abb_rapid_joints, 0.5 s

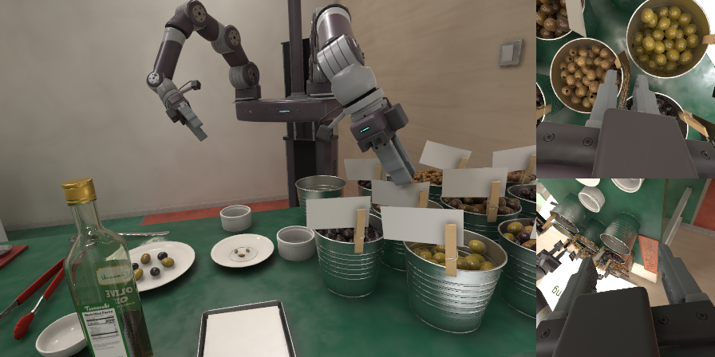R joints 3 32 22 96 62 56 -14, 456 -45 271, -3 73 -68, -61 -55 -57, 72. L joints 29 70 3 45 147 -62 -104, 519 569 218, -17 45 -87, 98 4 -17, 22. Torso joints 769. Camera 1052 690 376, -75 -60 -29, -61 79 -7
T_ROB_R: MoveAbsJ [3.0,32.4,21.7,95.8,61.5,56.1,-14.3], vmax, fine, tool0;
T_ROB_R: g_MoveTo 72.5;
T_ROB_L: MoveAbsJ [29.4,70.0,2.7,44.8,147.1,-61.9,-103.6], vmax, fine, tool0;
T_ROB_L: g_MoveTo 21.5;
Set_torso [768.7];

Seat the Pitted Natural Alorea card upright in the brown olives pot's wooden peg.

T_ROB_L: MoveAbsJ [31.6,77.4,-2.7,35.2,148.8,-67.4,-109.9], vmax, fine, tool0;
